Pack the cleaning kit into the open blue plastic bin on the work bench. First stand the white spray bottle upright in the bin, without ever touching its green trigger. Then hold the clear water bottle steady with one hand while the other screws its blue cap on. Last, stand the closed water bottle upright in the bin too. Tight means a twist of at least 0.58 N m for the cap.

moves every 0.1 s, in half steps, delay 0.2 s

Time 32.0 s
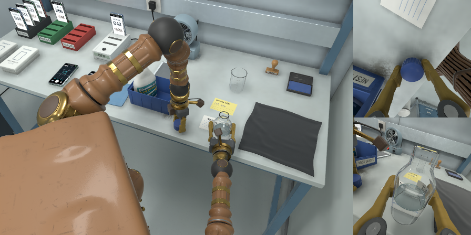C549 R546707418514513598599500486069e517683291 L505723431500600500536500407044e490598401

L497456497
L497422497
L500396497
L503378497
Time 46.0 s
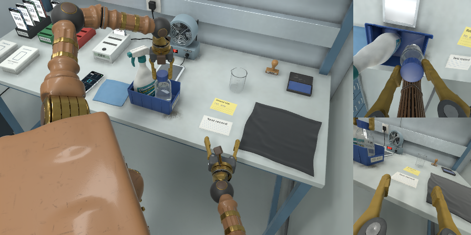C549 R543704397514514598599500486095e534678269 L488686464499600500600501502044e416606437

L490518497
L491508498
hold
hold
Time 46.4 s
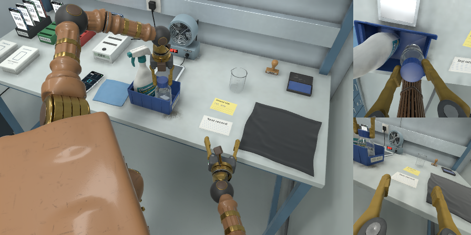C549 R543704397514514598599500486095e534678269 L488693463499600500600501502044e418608438

L488492498
hold
L488494498502500501522
hold
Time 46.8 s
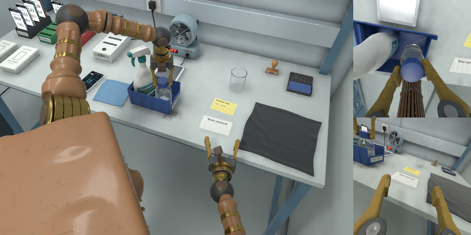C549 R543704397514514598599500486095e534678269 L488694464499600500600501502044e419608438

hold
hold
L488492498
L488476498
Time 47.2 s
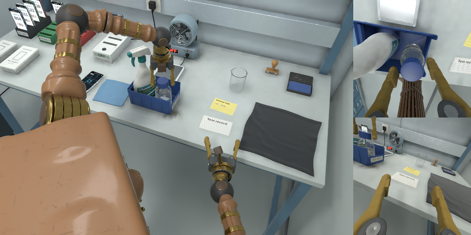C549 R543704397514514598599500486095e534678269 L488694464499600500600501502066e419608438

L491454495500500500534e523486498
L496428476
L504414454
L514418423500498500500
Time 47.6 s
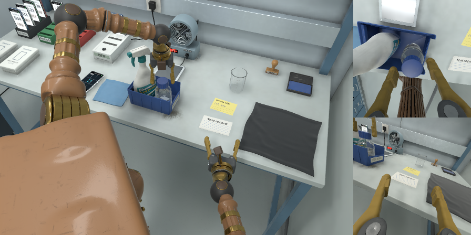C549 R543704397514514598599500486095e534678269 L488689463499600500600501502070e418607438

L519434404
L517454410e547454487
L510468431e549466491
L502482460
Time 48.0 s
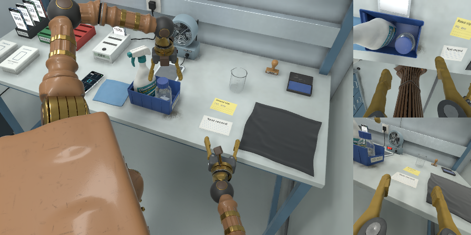C549 R543704397514514598599500486095e534678269 L492676450500600501600500502100e416601435

L497490482
hold
hold
L490496500500500500500
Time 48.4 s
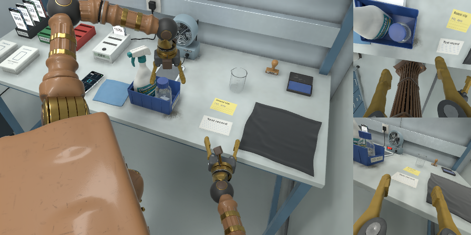C549 R543704397514514598599500486095e534678269 L494674443499600501600501502100e417598434

hold
hold
hold
L492498501
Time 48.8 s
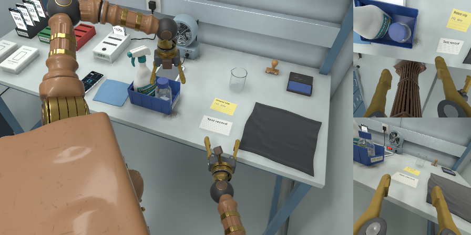C549 R543704397514514598599500486095e534678269 L494673443499600500600501502100e417598434

hold
hold
hold
hold
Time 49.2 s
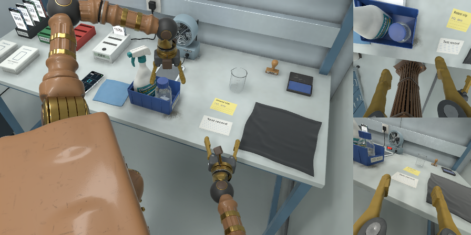C549 R543704397514514598599500486095e534678269 L494674443499600500600501502100e417598434

done
